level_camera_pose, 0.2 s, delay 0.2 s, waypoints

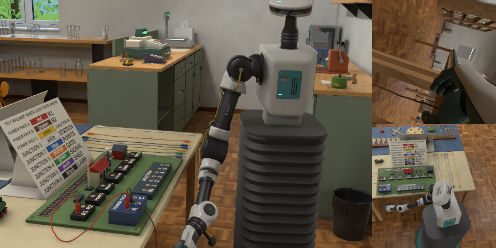R -47 795 1232, -85 45 -26, 29 0 -96, 41, tips 15 19 124, 21 75 125, 4 75 125, -12 76 122, -28 78 109. Base. Camera 1416, 1 26 96, 100 -2 0
R488699558415545474529500404041t500500500i500500500m500500500r500500500l500500500 B500500500

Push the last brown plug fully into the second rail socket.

R487701558415546474530500404039t500503500i500498500m500500499r500496500l500497500
